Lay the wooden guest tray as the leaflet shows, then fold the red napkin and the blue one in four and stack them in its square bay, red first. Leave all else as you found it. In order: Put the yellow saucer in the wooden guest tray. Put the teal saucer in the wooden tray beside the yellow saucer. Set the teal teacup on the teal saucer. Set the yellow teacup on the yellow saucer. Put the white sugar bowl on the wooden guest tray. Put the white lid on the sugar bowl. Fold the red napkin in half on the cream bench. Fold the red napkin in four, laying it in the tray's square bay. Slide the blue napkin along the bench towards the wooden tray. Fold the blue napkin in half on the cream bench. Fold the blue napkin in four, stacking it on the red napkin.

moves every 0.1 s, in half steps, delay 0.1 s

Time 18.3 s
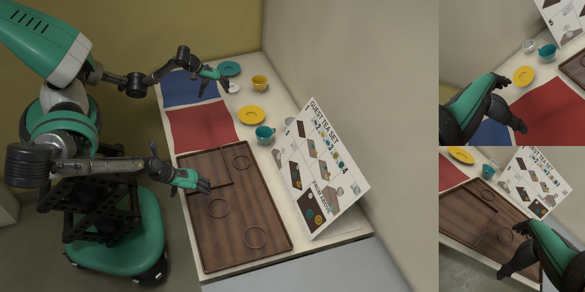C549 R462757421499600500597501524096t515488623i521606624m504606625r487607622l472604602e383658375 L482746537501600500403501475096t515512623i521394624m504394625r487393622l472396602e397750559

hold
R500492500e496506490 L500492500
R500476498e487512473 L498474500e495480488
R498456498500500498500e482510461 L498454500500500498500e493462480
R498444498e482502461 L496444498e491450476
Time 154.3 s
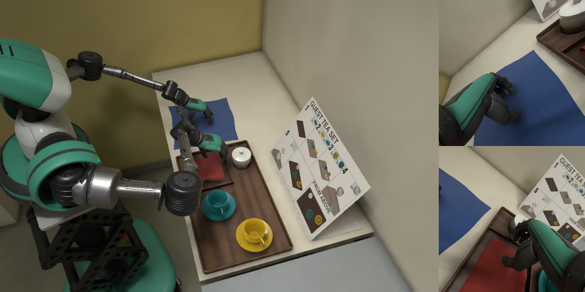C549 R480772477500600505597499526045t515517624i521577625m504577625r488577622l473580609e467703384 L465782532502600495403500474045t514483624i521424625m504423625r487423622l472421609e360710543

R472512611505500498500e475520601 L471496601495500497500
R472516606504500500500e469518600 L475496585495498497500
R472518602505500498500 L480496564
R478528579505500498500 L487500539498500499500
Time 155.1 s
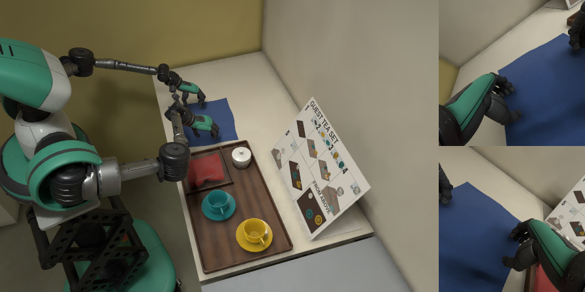C549 R471781511500599510597497526045t515517624i521577625m504577625r488577622l473580609e456711416 L458781557504599490404502473045t514483624i521423625m504423625r487423622l472421609e352707546

hold
hold
R499500502500506500500 L510498506500506500500
R499500506500512500500 L523496513500512500500
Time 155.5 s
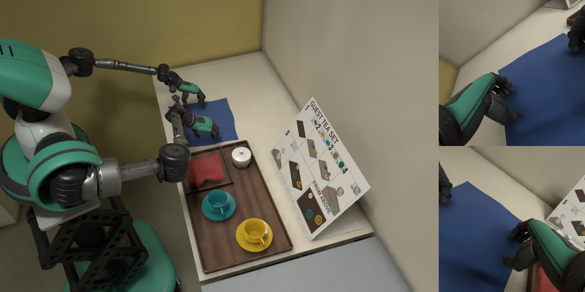C549 R471782511501599511597496525045t515517624i521577625m504577625r488577622l473580609e456712416 L458781557504599490404501474045t514483624i521423625m504423625r487423622l472421609e353708545

R498500508500514500500 L527496513500514500500
R499500506500512500500 L523498513500512500500
R498500503500508500500 L514498508500508500500
L507498504499504497500
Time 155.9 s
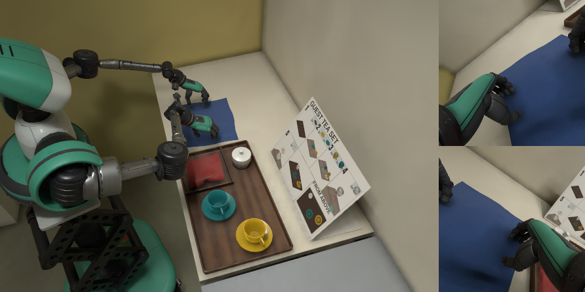C549 R471782512502599511598497518045t515517624i521577625m504577625r488577622l473580609e454712419 L462781559503599490402501482045t514483624i521423625m504423625r487423622l472421609e358709544

hold
hold
hold
hold
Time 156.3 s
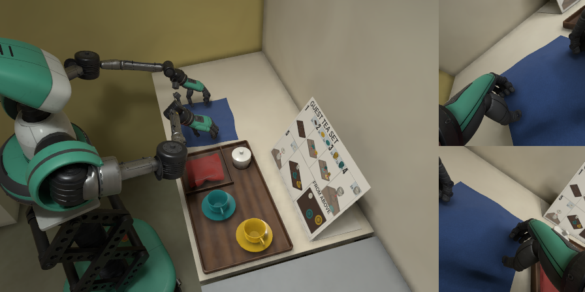C549 R470782512502599511599496516045t515517624i521577625m504577625r488577622l473580609e453712420 L463781560504599490401502483045t514483624i521423625m504423625r487423622l472421609e359709543

R500504500 L500504500
R501516498500502500500 L501516498500502500500
R501524498 L502524497
R500524500 L502524497
R499518502 L501518498
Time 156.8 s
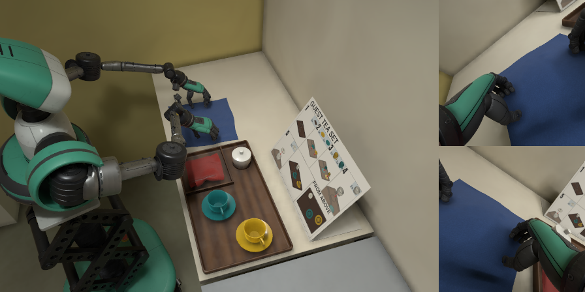C549 R471784512502599511599497515045t515517624i521577625m504577625r488577622l473580609e452714420 L463784559504599490401502484045t514483624i521423625m504423625r487423622l472421609e360711542

R498516499 L498516499
L498516499501500503500t501499500
R500512500499500502500 L500514500t502500500
hold
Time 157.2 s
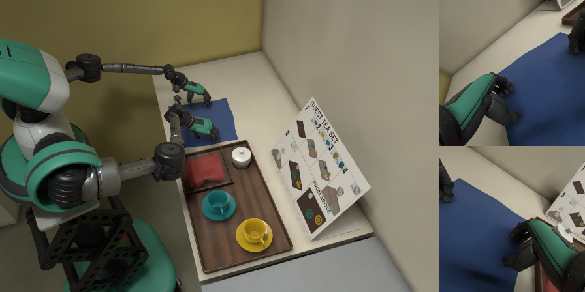C549 R470785512502599512599497515044t515518624i521577625m504577625r488577622l473580609e452714420 L464784559503599490401502484045t514483624i521423625m504423625r487423622l472421609e361712542

R500510500t501498501 L500512500499500502500
Lt502499500
R500510500 L497512501499500502500t502499500
Rt501497500 Lm499499501
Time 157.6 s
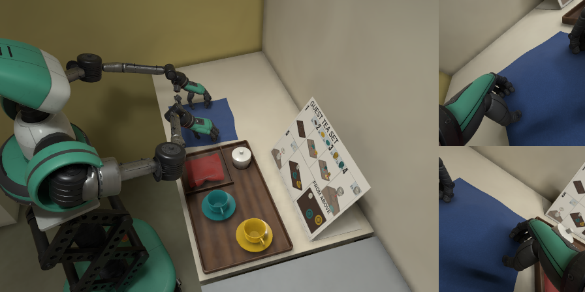C549 R471785512501599511599497515044t515518624i521577625m504577625r488577622l473580609e452714420 L464785559503599490401501484045t515483624i521423625m504424624r487423622l472421609e361712542

R500510500497500501500
R500508500 Lt502499501m499499502
R500508500499500502500m500500501
Rt500498501 L497512501m500498502
hold
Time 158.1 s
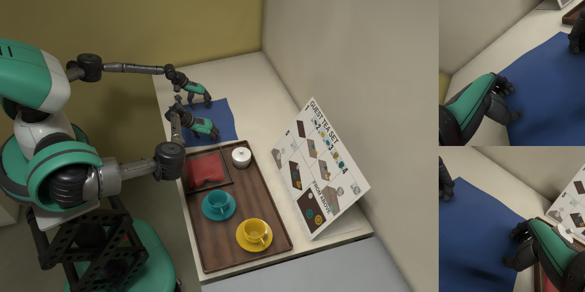C549 R471785512501599510599498515045t516517624i521577625m504577625r488577622l473580609e452714420 L464784559503599490401502484044t516483625i521423625m504424625r487423622l472421609e361712542

hold
Rt499505500i500496501m500495500r500495500l500496500 Lt499494499i500505500m500505500r500505500l500505500
R500510500
Rt499506499i500496500m500495500r500495500l500496500 Li500505500r500505500l500505500
Rt500506499i500494499m500495500r500494500l500496500 Lt500496500i500505500m500504500r500505500l500505500
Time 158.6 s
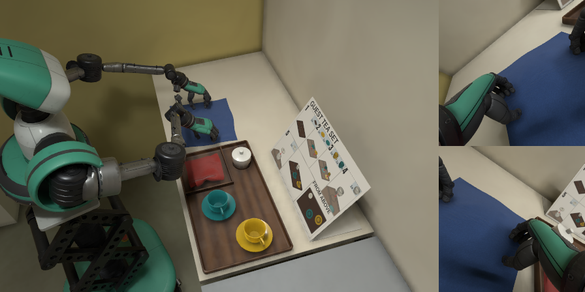C549 R471785512500599511599498515041t515518625i521574626m504573625r488574622l473576609e452714420 L464784559503599490401502484037t515479624i521427625m504427625r487426622l472425609e361712542

Ri500494500r500494500l500496500 L497512498501500503500i500505500m500504500r500505500l500505500
Rt500504500m500496500r500494500l500496500 Li500505500r500505500l500505500
Rt500503500i500496500m500496500r500494500l500495500 Lt500497500i500505500m500504501r500505500l500505500
R499510502t500503500i501494500r500494500l500495500 L499512502t500496500i500505500r500505500l500505500
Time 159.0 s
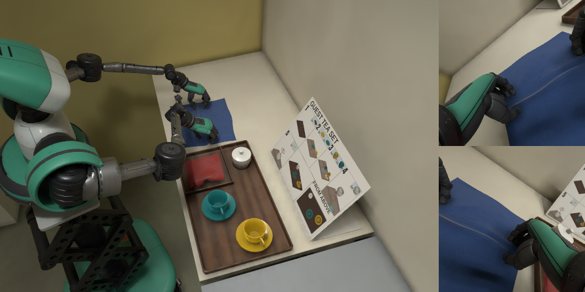C549 R471785512500599511599498515030t515523624i520568626m504568625r488567622l472572609e452714420 L464785559503600491401501484029t515476624i521433625m504432625r487432622l472430609e361711542

Rt500504500m500497501r500494500l500495500 Li500505500m500504501r500505500l500505500
Ri500495500m500497501r500494500l500495500 Lt500496500i500505500m500504500r500505500l500505500
Rt500504500i500494500m500497501r500494500l500494500 Lt500496500i500505500m500504500r500505500l500505500
Rt500504500i500494500m500496501r500494500l500494500 L497514501t500496500i500505500m500504501r500506500l500505500
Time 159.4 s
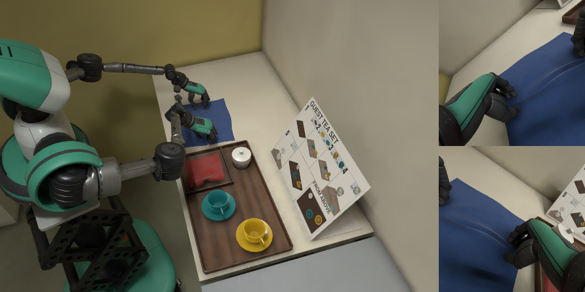C549 R471785512500599511599498515020t515527624i521561626m504562625r488558622l472565609e452714420 L464785559503600491401501484019t515473624i521440625m504438625r487439622l472438609e361711542

Rt500504500i500494500m500496501r500494499l500494500 Lt500495500i500505500m500503501r500506500l500506500
Rt500505500i500494500m500496501r500494499l500494500 Lt500495500i500505500m500504501r500506500l500506500
Rt500505500i500494500m500496501r500495500l500494500 L497512501499502502500t500495500i500506500m500504501r500506500l500506500
Rt500505500i500494499m500496501r500496500l500494500 Lt500495500i500506500m500504501r500506500l500506500
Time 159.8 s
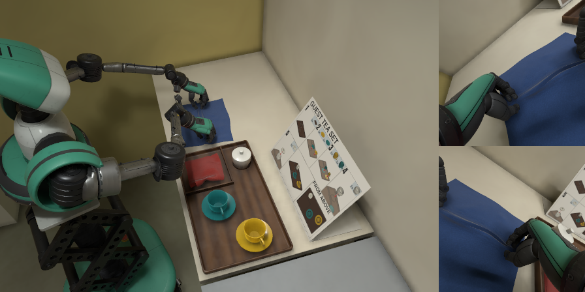C549 R471785512500599511599498515011t515530624i521555626m504557625r488552621l472558609e452714420 L464785559503600491401501484010t515468624i521445626m504443625r487446622l472444609e361711542

Rt499505500i500494498m500496501r500497500l501494500 L498514499t500495500i500506499m500504501r500506500l500505500
Rt500506500m500496501l501495500 Lt500494499i500505498m500504500
Rt500506500m499496501 L496514500t500497499m500505500
Rt500501499m499496500 Li499501500m500505500
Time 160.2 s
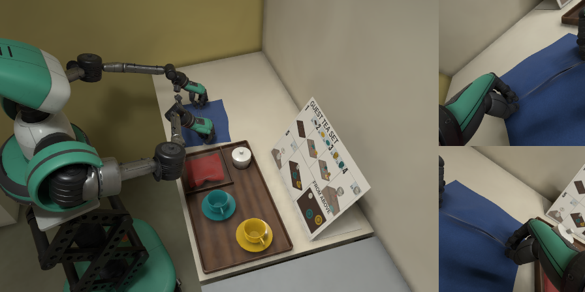C549 R471785512501599511599498515001t515534625i522550625m504551625r488547622l473550610e452714421 L464784559503600491401501485002t515467625i522451625m504448625r487453622l472450609e361712541

Rt501506498i499498499m500499499 L497514501i499499500m500505500
R501512498t502514496i499494498m501498499 Lt500492498i499501499m500500499
R501510498t502521493i498491496m501497498 Lt501484495i500505498m500501498
Rt503522492i498489496m500495498 Lt502477493i499509497m500502498
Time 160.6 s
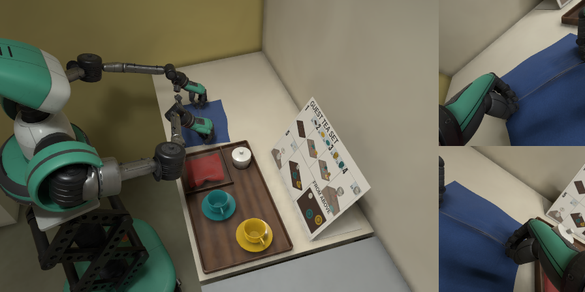C549 R471785512500599511599498516000t514536624i521550625m504549625r488547622l473549610e452714420 L464784559503600491401501485000t515467625i521451625m504452625r487453622l472451609e361712541

R502510501 L498512499t502477492i499510496
Ri500488495
Li499511495m500505498
Rt503521492
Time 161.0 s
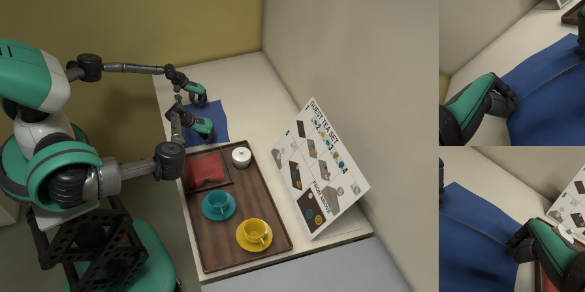C549 R471785512500599511599498515000t515538624i521550626m504549625r488547622l473549610e452714421 L464784559503600491401501485000t516463624i521450625m504451624r487453622l472451609e361712542

R500510500
Lm501504498
L499512502
L499510502
R500500500 L500502500
R500488500 L498490499
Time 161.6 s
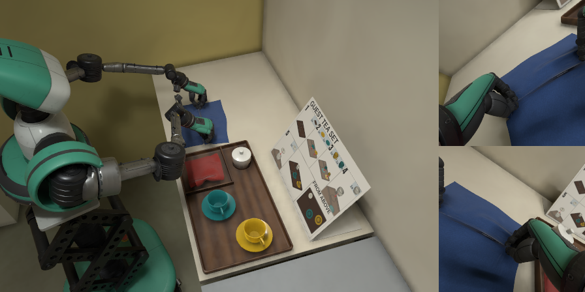C549 R471785512500599511599498515000t515539624i523551626m504549625r488547622l473549610e452714421 L464784559502600490401501485000t515463624i520450625m504451624r487453622l472451609e361712541

R501472503 L500474500
R501460503 L500460500
R500460500 L501458498
R498470499 L499468497
